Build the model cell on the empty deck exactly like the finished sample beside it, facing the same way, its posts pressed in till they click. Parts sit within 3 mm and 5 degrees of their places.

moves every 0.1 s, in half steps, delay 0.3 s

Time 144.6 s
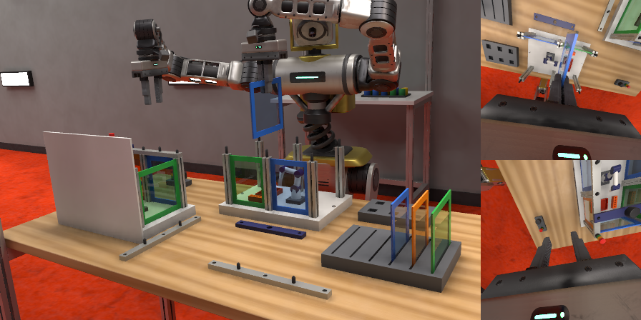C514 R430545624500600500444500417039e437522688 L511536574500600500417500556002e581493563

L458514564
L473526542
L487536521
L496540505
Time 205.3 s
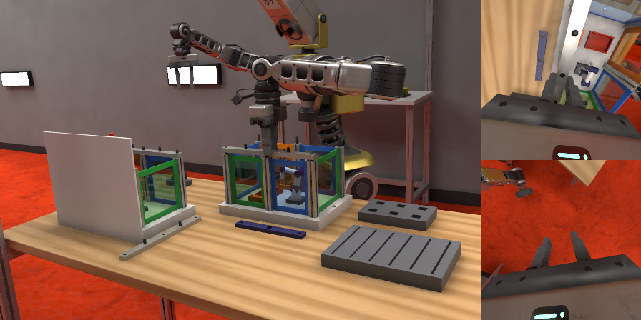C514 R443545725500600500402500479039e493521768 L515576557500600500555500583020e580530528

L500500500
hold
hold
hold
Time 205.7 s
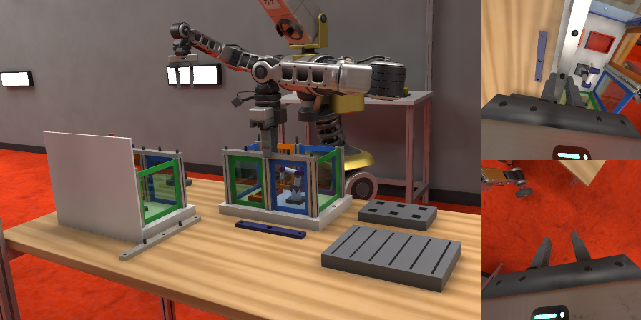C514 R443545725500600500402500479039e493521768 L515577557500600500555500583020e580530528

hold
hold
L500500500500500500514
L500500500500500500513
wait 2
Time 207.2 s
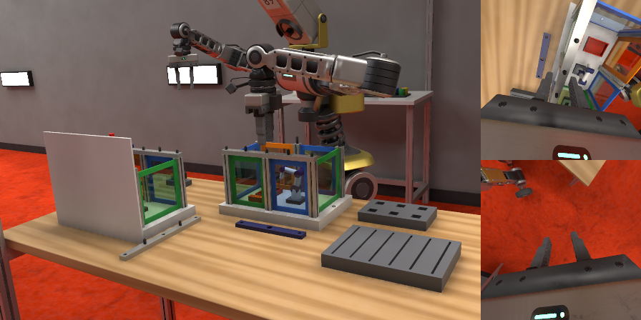C514 R443545725500600500402500479039e493521768 L510567556500600502545499589033e575527527

L425524486504450499500
L413528482506442500500e439488505
L408530480508438501500
L408530480508438503500
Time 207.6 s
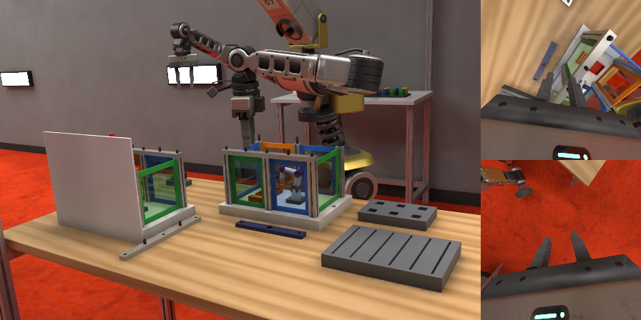C514 R443545725500600500402500479039e493521768 L497570553501600505516495599030e564525527

L407532482506438502500
L405532481506436502500
L403532481507436504500
L406532479504438506500
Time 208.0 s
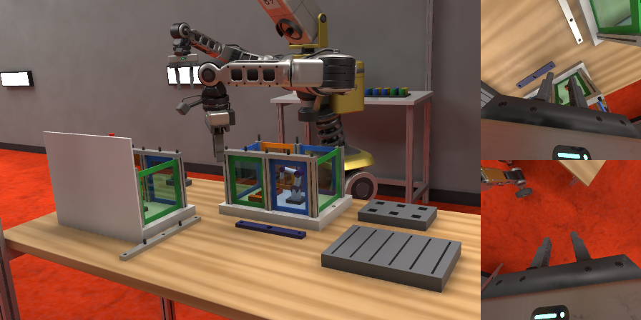C514 R443545725500600500402500479039e493521768 L477577549497599510469490594030e549524530

L414532480503444505500
L425534484503452505500
L445540488503464505500
L465550491501476504500e476512515
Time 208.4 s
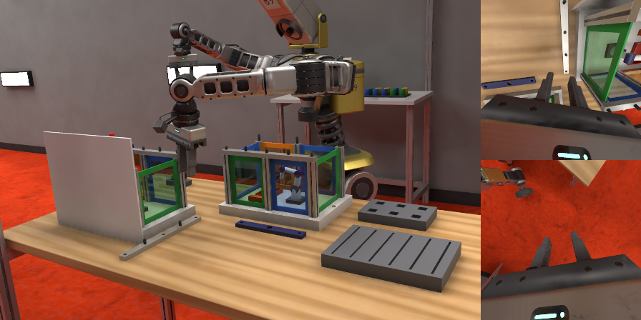C514 R443545725500600500402500479039e493521768 L456584544490599511430485570030e534527535

L483556494e487516508
L494558498
L500562500499500502500
L500562500
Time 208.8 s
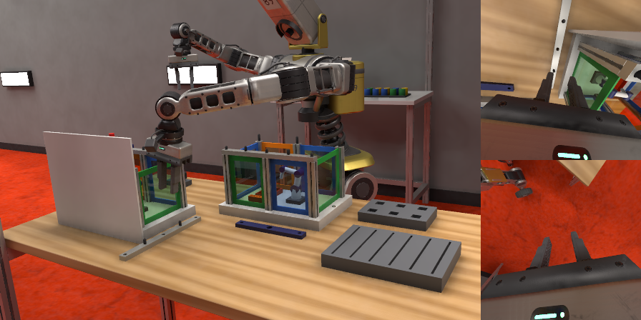C514 R443545725500600500402500479039e493521768 L448594542486599510418483555030e527531539

L500556500
L500548500
L500528500
L500510500
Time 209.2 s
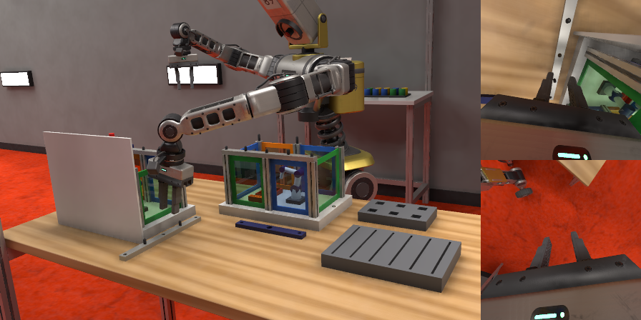C514 R443545725500600500402500479039e493521768 L448608542485598510418483555030e526537540

hold
hold
L500514500
L500530500
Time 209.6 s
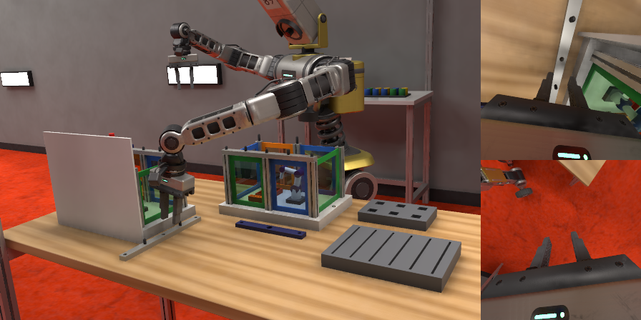C514 R443545725500600500402500479039e493521768 L448612542485598510418482555030e525539541

L500536500
L501532498
L500520500
hold
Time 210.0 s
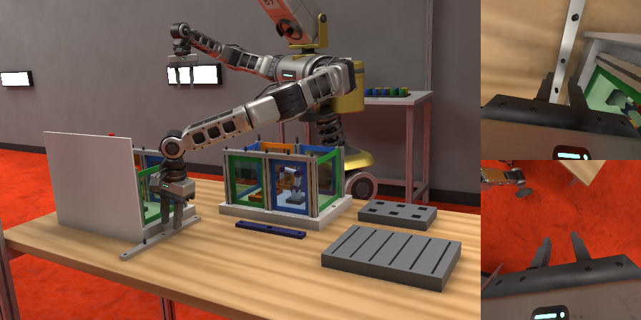C514 R443545725500600500402500479039e493521768 L448617542485598510418483555030e525541541

hold
L500500500500500500471
hold
hold
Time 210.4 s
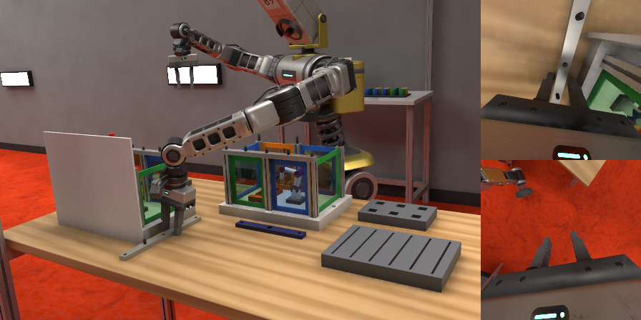C514 R443545725500600500402500479039e493521768 L448619542485598510418482555030e524543542

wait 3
L511498491
L522496484
L530496478
L532498479
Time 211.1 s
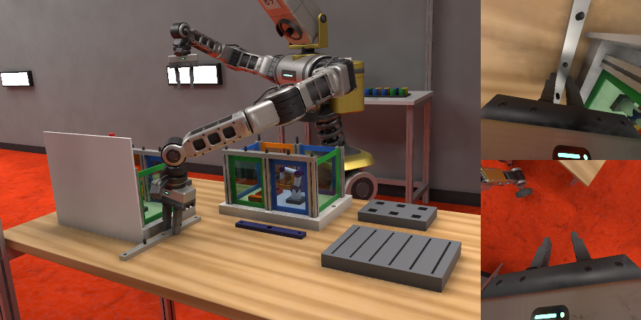C514 R443545725500600500402500479039e493521768 L448619542485598510418482555020e525542541

L530500480
L523502482500500500514
L514502490501500498513
hold
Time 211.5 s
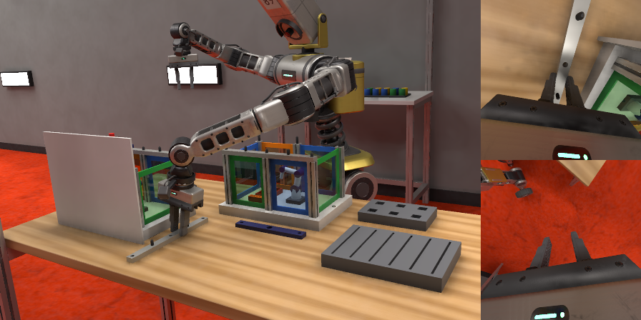C514 R443545725500600500402500479039e493521768 L455619538485598510418482555020e532541537

hold
L498500499
L494502492497500497500
L490502486492500491500
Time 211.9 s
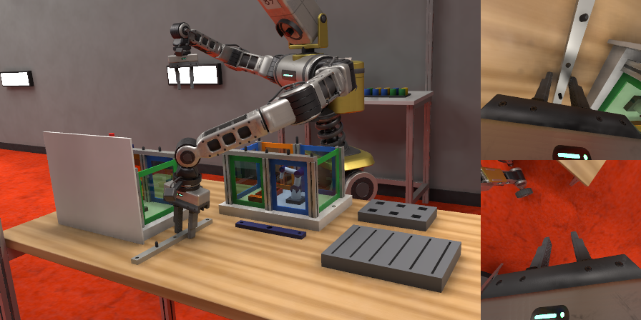C514 R443545725500600500402500479039e493521768 L457619536486599510418483555033e533541536

L487504481490500486500
L484502478490500484500
L485502480492500487500
L490502484493500489500
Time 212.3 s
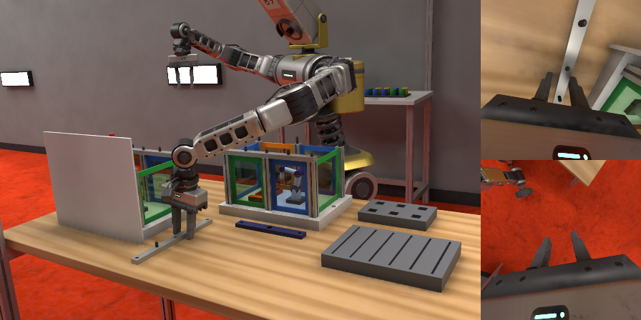C514 R443545725500600500402500479039e493521768 L456620534490599506418489556033e527542540

hold
hold
hold
L496502501498498499500
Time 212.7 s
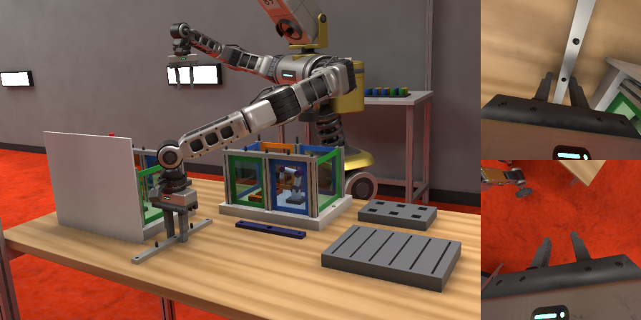C514 R443545725500600500402500479039e493521768 L453620530500600501417499556033e520543545

L491502503
L494502504500500500467
hold
L500500500
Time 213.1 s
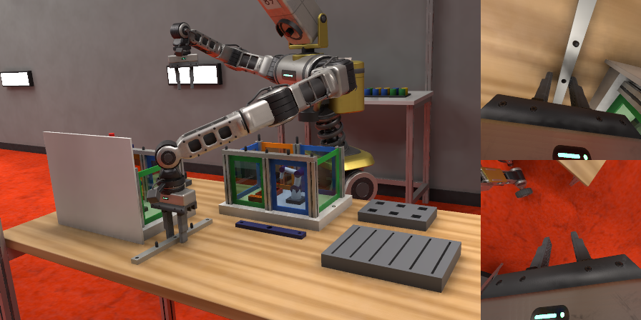C514 R443545725500600500402500479039e493521768 L452620530500600500417500555033e519544547

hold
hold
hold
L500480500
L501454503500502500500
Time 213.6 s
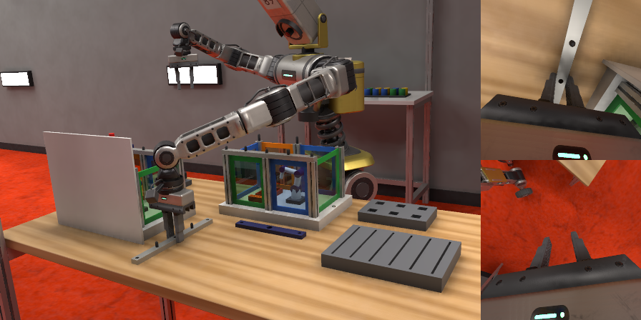C514 R443545725500600500402500479039e493521768 L452620530500600500417500555020e519544547

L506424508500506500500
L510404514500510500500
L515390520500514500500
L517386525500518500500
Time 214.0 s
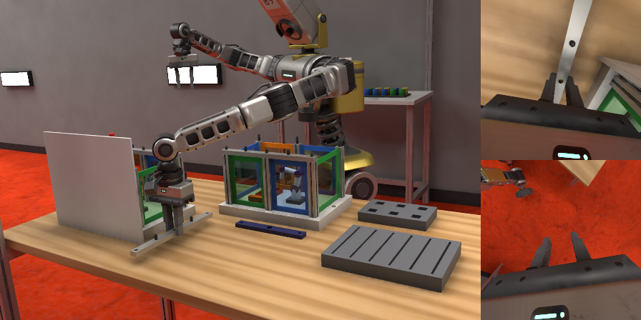C514 R443545725500600500402500479039e493521768 L452611531500600500418500557020e521538544

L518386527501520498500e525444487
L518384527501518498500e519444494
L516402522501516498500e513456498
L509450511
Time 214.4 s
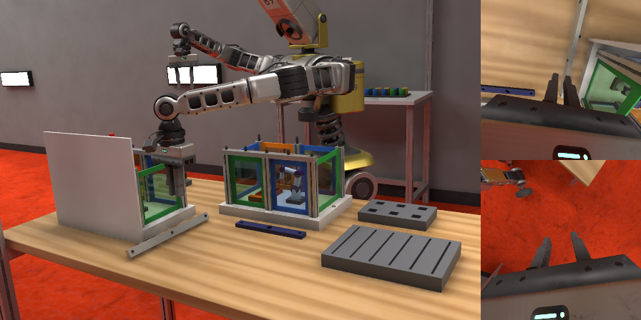C514 R443545725500600500402500479039e493521768 L456586536499600500426500567000e528526539

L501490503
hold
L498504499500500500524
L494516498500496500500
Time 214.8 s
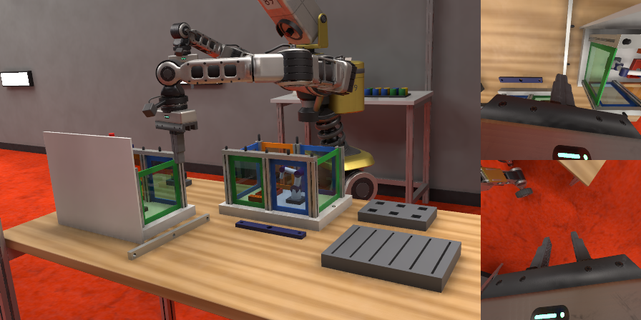C514 R443545725500600500402500479039e493521768 L458573539500600500431500572000e530520539

L485534493500492500500
L477554488500486500500
L470568488500484500500
L472570489500486500500
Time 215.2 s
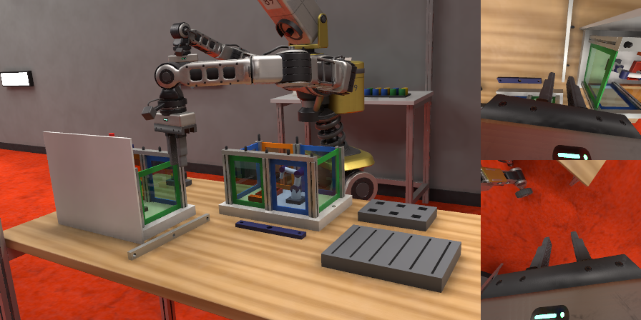C514 R443545725500600500402500479039e493521768 L456577538500600500429500570024e528522539

L478564491500488500500
L484558492499490502500
L489554494499494502500
L494548498
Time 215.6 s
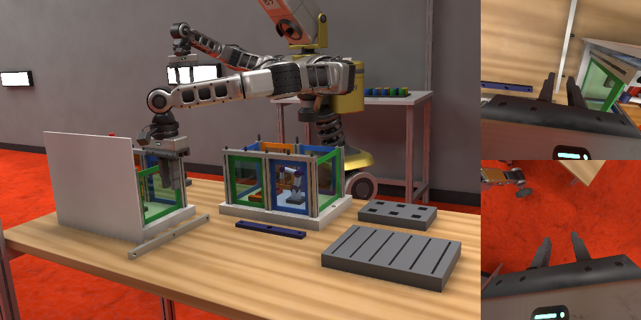C514 R443545725500600500402500479039e493521768 L451592536501600500421500562024e522529543

L498538499
L500520500
hold
hold
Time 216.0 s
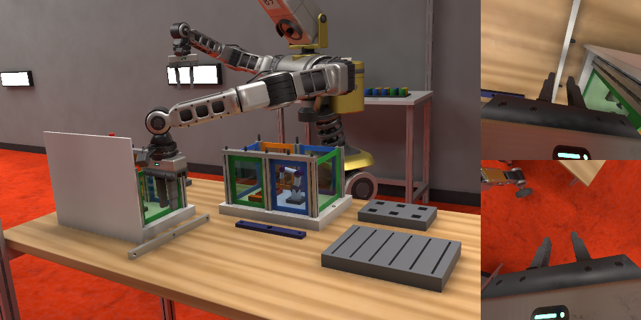C514 R443545725500600500402500479039e493521768 L449602535500600500420500560024e519534545

L500502500500498500500
L500516500
L500534500
L500546500501500503500
L502550501
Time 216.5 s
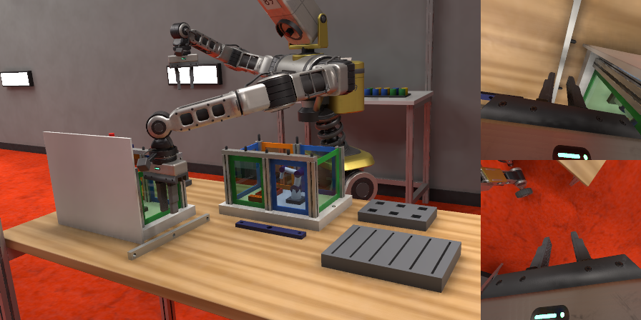C514 R443545725500600500402500479039e493521768 L449604535500600500419500559024e519535545

L502546501
L499538502
L497522501
hold
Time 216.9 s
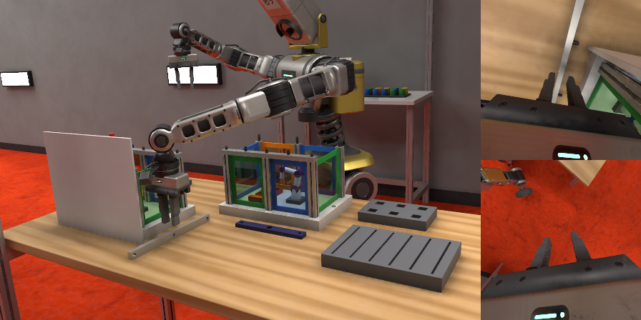C514 R443545725500600500402500479039e493521768 L449614535499600501419499559024e519541546

hold
L500498500500500500476
hold
hold
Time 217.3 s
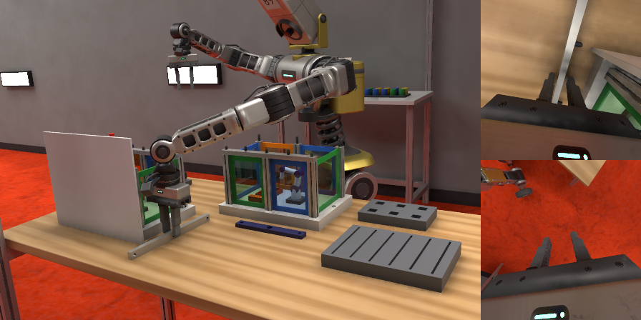C514 R443545725500600500402500479039e493521768 L449618535499600501419499559024e518542547

L500500500
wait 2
L503498499506500508500
L506496496511500516500
L508496494518500523500
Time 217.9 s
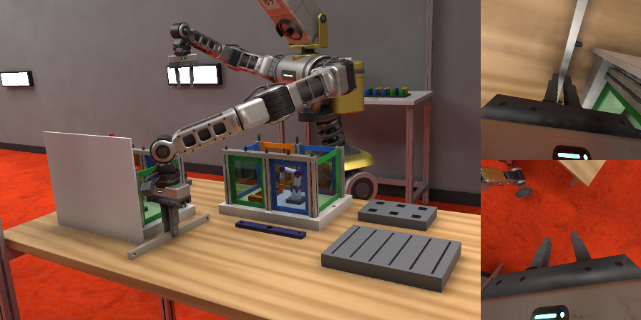C514 R443545725500600500402500479039e493521768 L449617535499600501419499559012e518542547

L508496496522500528500
L506496494524500529500
L508498494522500528500
L508500494522500530500
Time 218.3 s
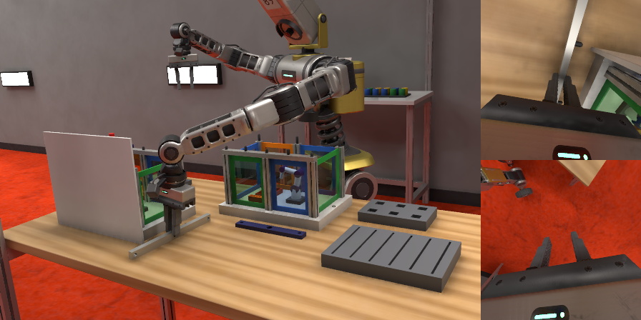C514 R443545725500600500402500479039e493521768 L450617535485598511421482558012e529543539

L508498494522500530500
L508498494522500528500
L506500494522500528500
L506500494519500525500
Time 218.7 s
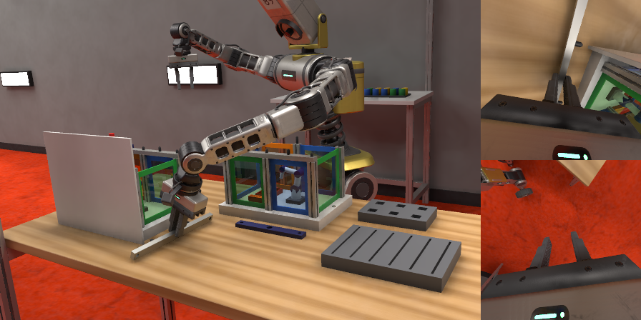C514 R443545725500600500402500479039e493521768 L452617533464589527428455553012e541547533

L506500494515500520500
L503500497509500511500
hold
hold
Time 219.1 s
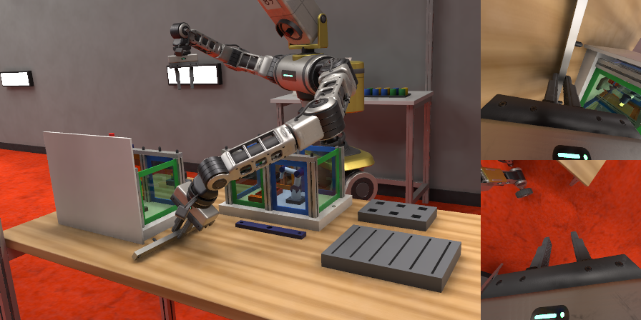C514 R443545725500600500402500479039e493521768 L454617532447575539439434544012e548552532

hold
hold
L500498500500500500514
L500498500500500500505
hold
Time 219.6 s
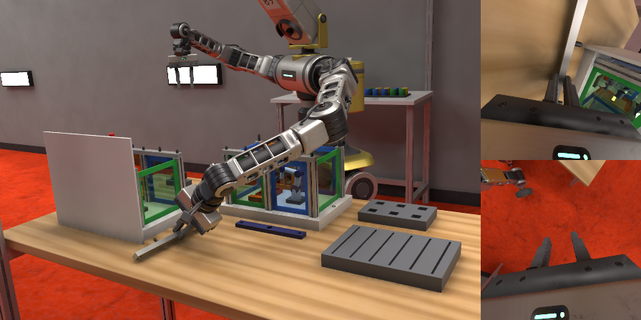C514 R443545725500600500402500479039e493521768 L454617532445572541441431543012e548552532

hold
L503500499
L508490494496500494500
L513480492491500489500
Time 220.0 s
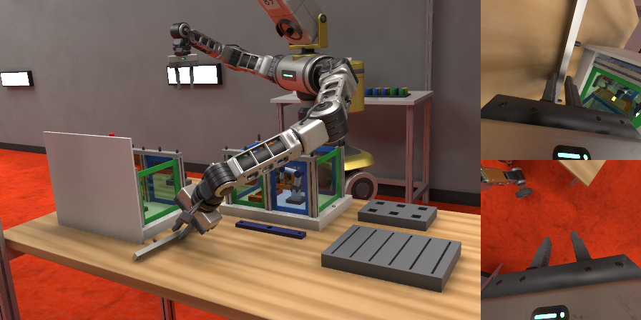C514 R443545725500600500402500479039e493521768 L454617532445572541441431543017e548552532

L511482493482500477500
L505488497474500464500
L497492503468500456500
L495494503465500453515
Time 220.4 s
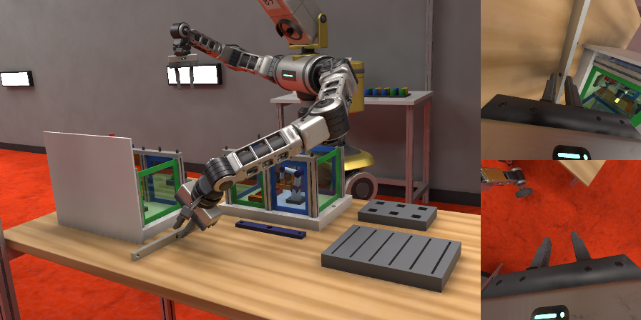C514 R443545725500600500402500479039e493521768 L456614531449578537437437546017e548548531

L496494501465500455500e420468532
L496494501469500460500
L497492501477500469500
L497494501484500478500
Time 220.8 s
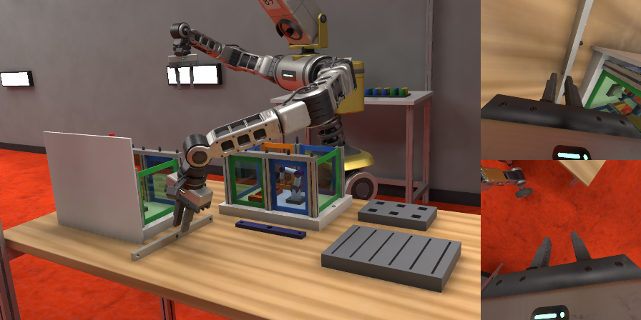C514 R443545725500600500402500479039e493521768 L455612531479596516422473557032e534540536

L499498502491500489500
L499500502
hold
hold
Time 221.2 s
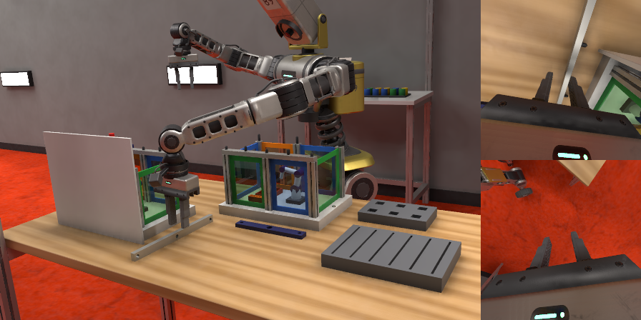C514 R443545725500600500402500479039e493521768 L455611531500600500419500559032e524538541

L491514508
L483528513502502501500
L483532513
L489528509501500503500
